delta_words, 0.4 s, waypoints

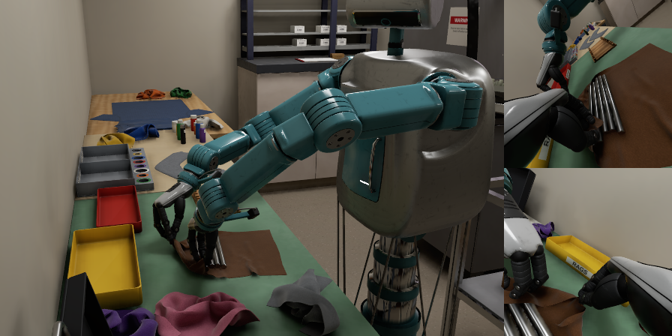R -207 544 1137, 4 93 -36, -88 -14 -46, 0, tips 14 43 125, 21 50 125, 5 47 126. L -116 560 1052, -3 100 4, 52 5 -86, 13, tips 16 -34 123, 21 -61 124, 4 -63 124. Base. Camera 589, 0 31 95, 100 0 0

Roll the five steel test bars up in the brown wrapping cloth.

R right 1 up 1 tipaway 1t503514495i499490496m500495497 L right 0 tipaway 0 close 12t501491498i500507498m500505499 B500500500
